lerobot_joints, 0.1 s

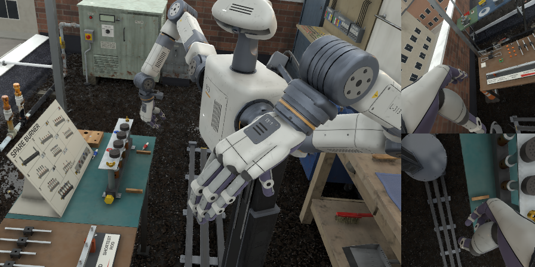R joints 12 112 -68 122 86 -45 -6, 139 -505 1011, -71 -23 -66, 59 30 -75, 15, tips 15 26 125, 15 68 125, 6 43 74, -10 40 66, -21 39 60. L joints 39 125 -13 93 125 -80 -5, 348 534 1495, 0 0 -100, -100 0 0, 96, tips 15 12 123, 21 -106 124, 4 -106 125, -13 -107 122, -28 -104 102. Torso joints 876. Base. Camera 568 869 1832, -36 -78 -52, -93 36 10
{"right_j1.pos": 12.4, "right_j2.pos": 112.3, "right_j3.pos": -67.9, "right_j4.pos": 122.0, "right_j5.pos": 86.3, "right_j6.pos": -44.8, "right_j7.pos": -6.0, "right_grip.pos": 15, "right_thumb_x.pos": 14.7, "right_thumb_y.pos": 26.0, "right_thumb_z.pos": 124.6, "right_index_x.pos": 15.3, "right_index_y.pos": 67.5, "right_index_z.pos": 125.3, "right_middle_x.pos": 6.3, "right_middle_y.pos": 43.5, "right_middle_z.pos": 74.4, "right_ring_x.pos": -9.8, "right_ring_y.pos": 40.2, "right_ring_z.pos": 66.1, "right_little_x.pos": -21.4, "right_little_y.pos": 38.9, "right_little_z.pos": 59.7, "left_j1.pos": 39.0, "left_j2.pos": 125.0, "left_j3.pos": -12.9, "left_j4.pos": 93.1, "left_j5.pos": 125.0, "left_j6.pos": -79.7, "left_j7.pos": -4.9, "left_grip.pos": 100, "left_thumb_x.pos": 15.1, "left_thumb_y.pos": 12.0, "left_thumb_z.pos": 123.1, "left_index_x.pos": 21.1, "left_index_y.pos": -105.7, "left_index_z.pos": 124.2, "left_middle_x.pos": 4.0, "left_middle_y.pos": -106.2, "left_middle_z.pos": 125.3, "left_ring_x.pos": -12.6, "left_ring_y.pos": -106.9, "left_ring_z.pos": 121.5, "left_little_x.pos": -28.2, "left_little_y.pos": -104.4, "left_little_z.pos": 102.2, "t1.pos": 876.0, "forward.pos": 0.0, "left.pos": 0.0, "turn_left.pos": 0.0}

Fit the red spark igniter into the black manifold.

{"right_j1.pos": 12.2, "right_j2.pos": 111.5, "right_j3.pos": -70.3, "right_j4.pos": 121.9, "right_j5.pos": 79.4, "right_j6.pos": -40.4, "right_j7.pos": 7.3, "right_grip.pos": 15, "right_thumb_x.pos": 14.8, "right_thumb_y.pos": 25.7, "right_thumb_z.pos": 124.6, "right_index_x.pos": 15.2, "right_index_y.pos": 67.8, "right_index_z.pos": 125.3, "right_middle_x.pos": 6.3, "right_middle_y.pos": 43.4, "right_middle_z.pos": 74.4, "right_ring_x.pos": -9.8, "right_ring_y.pos": 40.2, "right_ring_z.pos": 66.3, "right_little_x.pos": -20.8, "right_little_y.pos": 38.8, "right_little_z.pos": 59.0, "left_j1.pos": 39.1, "left_j2.pos": 125.0, "left_j3.pos": -13.0, "left_j4.pos": 93.1, "left_j5.pos": 125.0, "left_j6.pos": -79.7, "left_j7.pos": -4.9, "left_grip.pos": 100, "left_thumb_x.pos": 15.0, "left_thumb_y.pos": 12.0, "left_thumb_z.pos": 123.1, "left_index_x.pos": 21.1, "left_index_y.pos": -105.7, "left_index_z.pos": 124.2, "left_middle_x.pos": 4.0, "left_middle_y.pos": -106.2, "left_middle_z.pos": 125.3, "left_ring_x.pos": -12.6, "left_ring_y.pos": -106.9, "left_ring_z.pos": 121.5, "left_little_x.pos": -28.2, "left_little_y.pos": -104.4, "left_little_z.pos": 102.2, "t1.pos": 876.0, "forward.pos": 0.0, "left.pos": -0.1, "turn_left.pos": 0.0}
